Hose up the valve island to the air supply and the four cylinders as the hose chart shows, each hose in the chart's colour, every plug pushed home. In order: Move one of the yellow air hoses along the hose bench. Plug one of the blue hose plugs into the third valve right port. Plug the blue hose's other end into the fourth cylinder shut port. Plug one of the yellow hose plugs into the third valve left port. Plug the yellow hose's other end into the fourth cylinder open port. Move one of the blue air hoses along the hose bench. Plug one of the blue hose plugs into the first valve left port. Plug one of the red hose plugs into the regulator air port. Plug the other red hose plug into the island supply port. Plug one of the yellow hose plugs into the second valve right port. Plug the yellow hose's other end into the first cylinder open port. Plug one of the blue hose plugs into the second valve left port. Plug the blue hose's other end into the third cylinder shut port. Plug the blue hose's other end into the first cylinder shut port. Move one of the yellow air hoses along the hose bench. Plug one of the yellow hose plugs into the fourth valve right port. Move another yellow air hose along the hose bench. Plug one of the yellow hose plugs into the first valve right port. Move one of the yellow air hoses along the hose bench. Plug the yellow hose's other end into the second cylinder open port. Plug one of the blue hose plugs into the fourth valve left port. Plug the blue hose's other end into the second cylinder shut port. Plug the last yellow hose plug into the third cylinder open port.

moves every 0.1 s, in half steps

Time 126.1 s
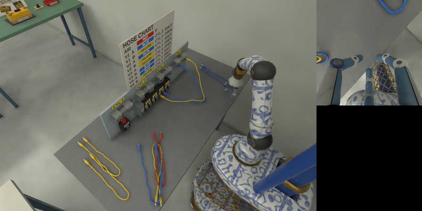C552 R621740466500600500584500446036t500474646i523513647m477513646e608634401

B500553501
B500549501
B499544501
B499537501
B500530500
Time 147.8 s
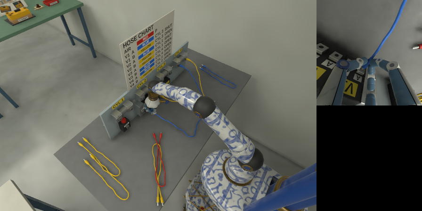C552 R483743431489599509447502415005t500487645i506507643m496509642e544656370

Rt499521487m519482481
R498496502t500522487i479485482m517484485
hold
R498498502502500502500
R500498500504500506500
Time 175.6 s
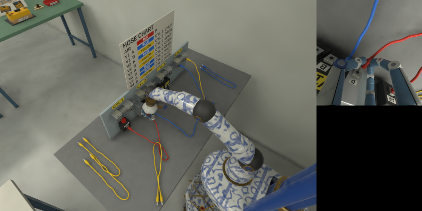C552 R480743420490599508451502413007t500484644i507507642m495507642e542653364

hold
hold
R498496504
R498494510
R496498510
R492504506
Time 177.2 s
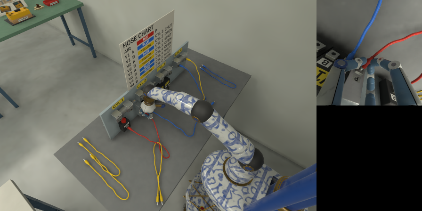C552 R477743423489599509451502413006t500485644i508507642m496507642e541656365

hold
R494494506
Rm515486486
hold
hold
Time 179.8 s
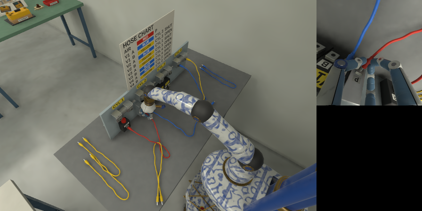C552 R477744423488599509448502414007t500484644i508507642m496507642e541656365

R494494504502500502500t500517490i484488488m513489489
R494492506t500519489i482487485m515488487
R494492506502500504500t500518489m515486486
R494494506
hold
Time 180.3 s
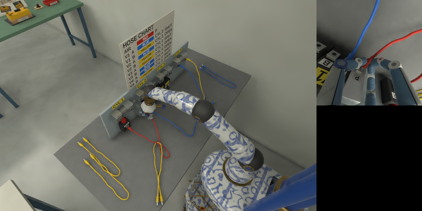C552 R477743423487599510448502415006t500485643i508507642m497508641e542655365

hold
R498496502e498498490
R504496498
R508496494
R510496492t500515492i484488488m513488489
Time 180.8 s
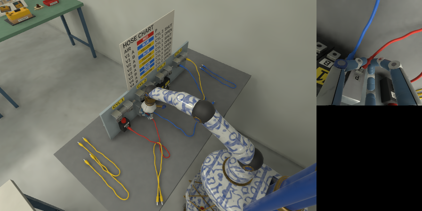C552 R478743422486598510448502415006t500485643i508507642m497508642e542654363

R510496492t500511495i489491492m508491493
R510494492
Rt500511494m507490493
Ri490492493
hold
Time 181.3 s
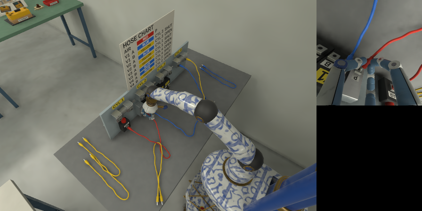C552 R479742421486598511448502414007t500485644i508507642m496507642e543651362

hold
R500502504498496494500t500512494
R500506510494494490500
R496508510
R492508506498498498500
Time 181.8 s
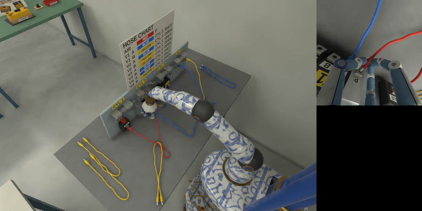C552 R479743422490599508450502413007t500485644i508507642m496507642e541655364

R490504504
R492506504
R494504504
R494500504
R496498502
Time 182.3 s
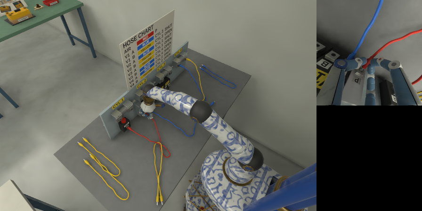C552 R477744423491599507451502413007t500485644i508507642m496508642e540658366

R498496502502500502500
R498494502
R498494504502500502500t500513493i488491492m509489492
R498494504502500502500t500515491i486490489m511488489
R498492504t500517490i483488487m514486487
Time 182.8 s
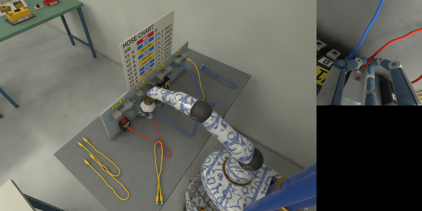C552 R477743424489599509451502413007t500485644i508507642m496508642e540657365

Rt500518489i482488486m515486486
hold
R498496502
hold
R498496502502500502500
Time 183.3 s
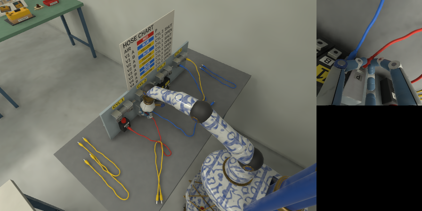C552 R476743424489599509451502413006t500486643i508507642m497508642e540657365

R498496502504500506500
R498496502506500508500
R500496500510500512500
R500498498512500514500t500519489i481487485m516484485
R498496500510502514500
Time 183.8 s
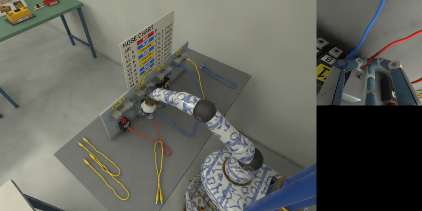C552 R476743424481597515451504413006t500486643i508507642m497508642e543652363

R494496504506502510500
R490496506504500506500
R488496510
R488498510
R486500510t500518490i479487484m514484486
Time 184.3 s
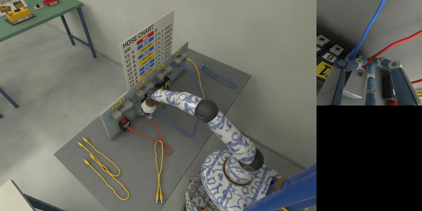C552 R475743425477596518450504414006t500486643i509507643m498508642e544652362

hold
hold
R498498502
R504498498
R504498496
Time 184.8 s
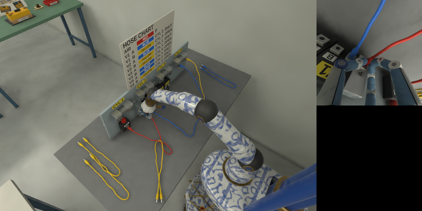C552 R474743425476595518450504414006t500486643i508508643m497508642e544651362

Ri480486485m515483485
hold
hold
R500500500t500511495i489492493m509491492
Rt500501499i499499499m501499499
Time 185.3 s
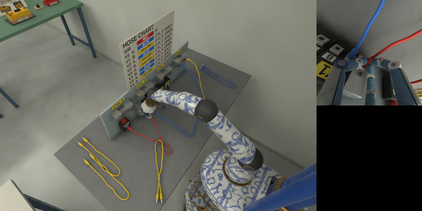C552 R474743425476595518450504413006t500486644i508507643m497508643e544651362

R500498500t500499500i501500500m499500500
R502496498t500499500i501501500m499501500
R506492496t500498500i502501500m499501500
R508486494
R514480490t500498501i503501501m495502501
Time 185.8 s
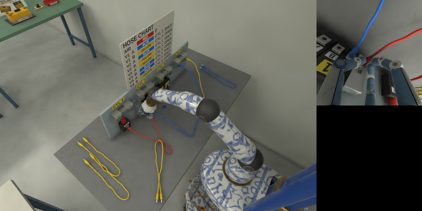C552 R476740424476595518450504413011t500483644i511509643m495509643e545649361

R520478486t500497502i505501502m490503503
R520478484t500497502i506502502m489502503
R520480484t500497501i505501502m492501502
R516486486t500498501i504501501m495500501
R512490490
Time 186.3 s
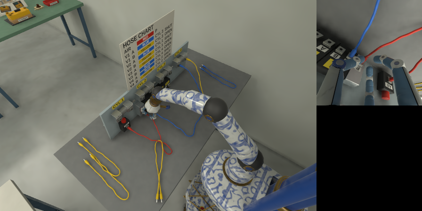C552 R481735420476595519450504413025t500479646i518510646m483511646e550643358

R506496496i502501501
hold
Rm499501500
hold
B500501500
B500505500
B500513500
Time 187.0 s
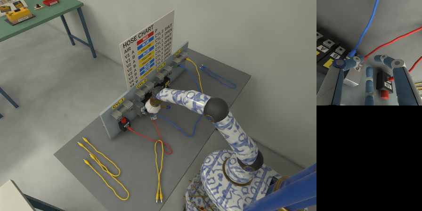C552 R481735419476595518450504413027t500478646i519511647m481511646e550643357

B500522500
B500531500
B500538500
B500543500
B500547500
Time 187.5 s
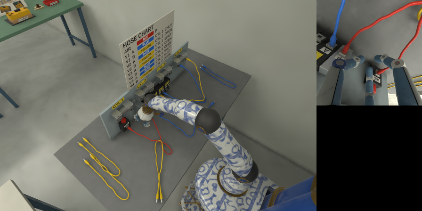C552 R470735405476595518450504413028t500478646i519511647m481511646e539643343

B501550499
B501550500
R500500500 B500547500
B500545500
B500539500
